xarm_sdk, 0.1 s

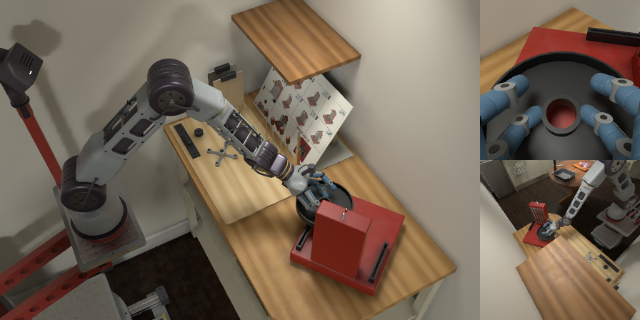R 927 -296 144, 59 -55 -59, -68 -73 1, 58, tips 18 -37 147, 18 37 146, -18 27 150, -18 -25 150. Base. Camera 336 -1010 1421, 26 59 -77, 89 -45 -5
arm.set_servo_cartesian([926.8, -295.6, 143.7, 178.9, -53.8, -42.1])
arm.set_gripper_position(388)
arm.move_thumb(18.4, -36.5, 147.2)
arm.move_index(18.4, 37.1, 146.5)
arm.move_middle(-18.4, 27.1, 149.8)
arm.move_ring(-18.4, -24.9, 149.9)
base.move(0.0, 0.0, 0.0)

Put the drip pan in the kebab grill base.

arm.set_servo_cartesian([965.8, -336.5, 141.8, 178.8, -53.7, -40.5])
arm.set_gripper_position(385)
arm.move_index(18.4, 36.6, 146.8)
arm.move_middle(-18.4, 13.5, 146.9)
arm.move_ring(-18.4, -11.0, 146.6)
base.move(0.2, 0.0, 0.0)
